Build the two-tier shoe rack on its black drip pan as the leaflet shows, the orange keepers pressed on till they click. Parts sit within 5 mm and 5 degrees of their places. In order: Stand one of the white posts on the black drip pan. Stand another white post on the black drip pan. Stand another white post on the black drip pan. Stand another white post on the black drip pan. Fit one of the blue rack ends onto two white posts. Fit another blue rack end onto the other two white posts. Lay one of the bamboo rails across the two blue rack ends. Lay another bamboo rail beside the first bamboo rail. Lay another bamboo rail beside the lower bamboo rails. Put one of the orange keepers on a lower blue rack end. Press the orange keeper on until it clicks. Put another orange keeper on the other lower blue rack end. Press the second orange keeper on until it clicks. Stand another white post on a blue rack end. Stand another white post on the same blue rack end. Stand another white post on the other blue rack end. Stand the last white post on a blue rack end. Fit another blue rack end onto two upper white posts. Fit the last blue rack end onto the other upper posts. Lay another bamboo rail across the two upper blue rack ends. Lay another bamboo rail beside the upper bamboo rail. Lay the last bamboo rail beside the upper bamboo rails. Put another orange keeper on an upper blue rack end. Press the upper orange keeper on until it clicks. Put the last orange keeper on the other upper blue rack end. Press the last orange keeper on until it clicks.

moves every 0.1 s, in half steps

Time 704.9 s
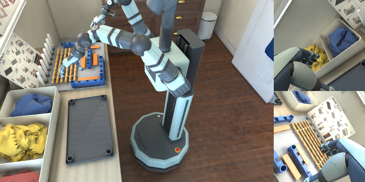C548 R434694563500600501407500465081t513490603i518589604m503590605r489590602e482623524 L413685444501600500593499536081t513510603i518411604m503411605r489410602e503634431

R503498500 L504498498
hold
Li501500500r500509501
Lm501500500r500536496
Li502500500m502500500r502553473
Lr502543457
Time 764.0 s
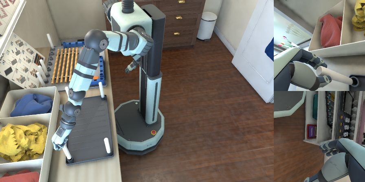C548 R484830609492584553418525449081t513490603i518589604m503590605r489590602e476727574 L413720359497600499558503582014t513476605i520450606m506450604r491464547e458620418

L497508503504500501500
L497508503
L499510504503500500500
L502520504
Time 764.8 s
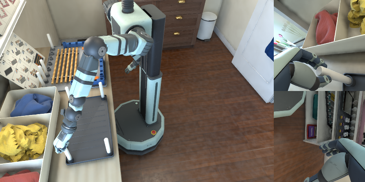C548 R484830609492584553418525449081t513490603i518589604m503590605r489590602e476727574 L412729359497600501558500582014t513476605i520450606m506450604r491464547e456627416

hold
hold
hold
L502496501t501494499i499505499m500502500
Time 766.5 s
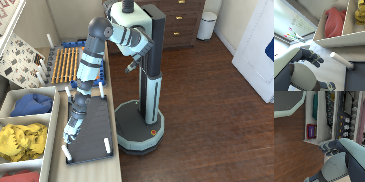C548 R484830609492584553418525449081t513490603i518589604m503590605r489590602e475727574 L426715368498600500548501588047t512490605i520431605m506432605r492467555e463610423

hold
hold
hold
hold
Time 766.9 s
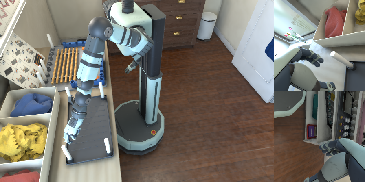C548 R484830609492584553418525449081t513490603i518589604m503590605r489590602e475727574 L426715367498600500548501588047t512490605i520431605m506431605r492467555e463609423

hold
B499498496
B496494489
B492489479
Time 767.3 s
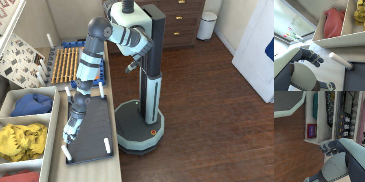C548 R485830610493584554417525450081t513490603i518589604m503590605r489590602e476727575 L424715369498600500549501587047t512490605i520431605m506431605r492467555e462609425

B487484469
B484479459
B480474451
B477471443
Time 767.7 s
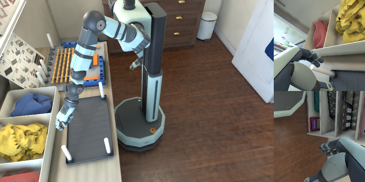C548 R497830621499584554412525459081t513490603i518589604m503590605r489590602e485726587 L410715388498600500558501581047t512490605i520431605m506431605r492467555e454609439

B474468436
B472465429
B469462424
B467460420
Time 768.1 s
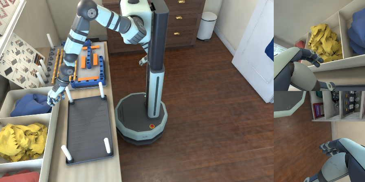C548 R522830637510584553406525477081t513490603i518589604m503590605r489590602e504727606 L391715425498600501573501568047t512490605i520431605m506431605r492467555e444609467

B466459417
B465459416
B465458415
B465458416
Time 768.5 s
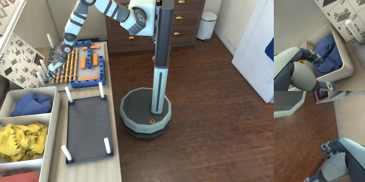C548 R556830649522584549403525501081t513490603i518589604m503590605r489590602e531727623 L378715476498600501587501548047t512490605i520431605m506431605r492467555e440609502

B466459418
B467461420
B469463424
B472465430
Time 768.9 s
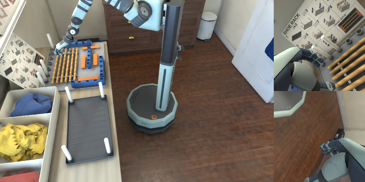C548 R591830652533584543406525523081t513490603i518589604m503590605r489590602e560727633 L377715525498600501596501527047t512490605i520431605m506431605r492467555e443609536

B474467435
B477471443
B480475451
B484480459
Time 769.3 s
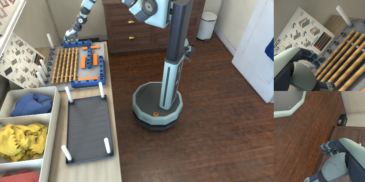C548 R614830650539584537410525537081t513490603i518589604m503590605r489590602e582727636 L383715557499600501599501512047t512490605i520431605m506431605r492467555e451610561

B488484469
B492489478
B496494488
hold
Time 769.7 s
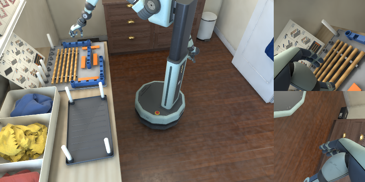C548 R626830647542584534414525545081t513490603i518589604m503590605r489590602e591727636 L389714574499600502600501503047t512490605i520431605m506431605r492467555e455610570

hold
hold
hold
hold
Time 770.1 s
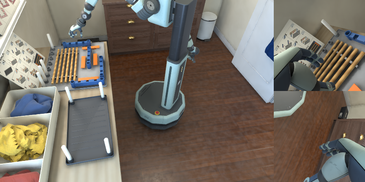C548 R626830647542584534414525545081t513490603i518589604m503590605r489590602e591727636 L388715574499600502600501503047t512490605i520431605m506431605r492467555e455610570

hold
L515520494500498500500
L526546488498496499500
L539572481498492499500
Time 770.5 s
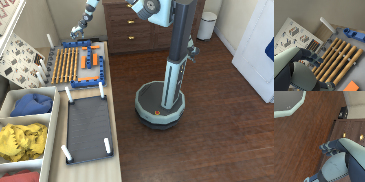C548 R626830647542584534414525545081t513490603i518589604m503590605r489590602e591727636 L391719573499600501600501505047t512490605i520431605m506431605r492467555e454612570

L546584479498490499500
L553592477498490499500
L552588478498490499500
L541570482498492499500
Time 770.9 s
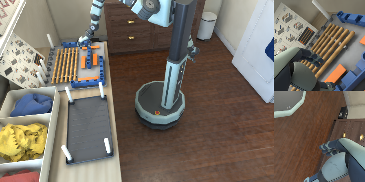C548 R626830647542584534414525545081t513490603i518589604m503590605r489590602e591727636 L400737569500600500599500512047t512490605i520431605m506431605r492467555e447622573

L529548487498494499500
L516524493
hold
L503500500
